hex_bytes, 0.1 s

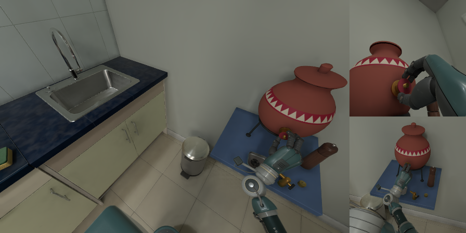R 416 423 306, 57 1 82, 34 -91 -23, 29, tips 15 23 125, 24 67 126, 6 66 125, -10 42 56, -22 41 51. Base. Camera 597, 0 71 70, 100 0 0

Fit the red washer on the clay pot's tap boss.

800800800800800800B088007E0806806814807800813806800800800800800800800800800
